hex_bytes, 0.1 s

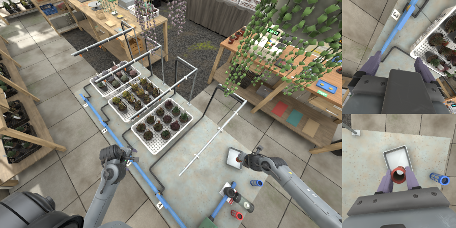R 475 845 143, 23 94 27, 86 -6 -51, 35. L -236 752 117, 11 99 5, 35 -9 93, 94. Base. Camera 1002, 0 87 49, 100 0 0

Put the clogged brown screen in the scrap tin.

7DE7FD86E80F80D863B94800800800800800800000800800800
